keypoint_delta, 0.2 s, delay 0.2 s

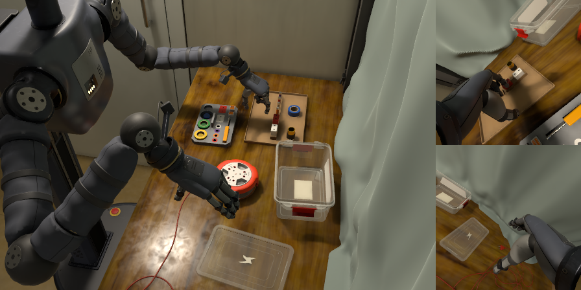R -52 740 561, 0 100 0, 98 0 -19, 96, tips 15 -12 123, 21 106 124, 4 106 125, -13 107 122, -28 104 102. L 101 1048 1197, 1 100 -1, -93 2 36, 39, tips 15 -10 124, 15 -84 126, 7 -44 74, -10 -40 66, -21 -39 59. Base. Camera 1123, -3 72 70, 100 4 0

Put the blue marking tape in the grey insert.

R500500500 L587499529498501491505501515t501501500i500500500m500500499r500501500l500500500 B500500500
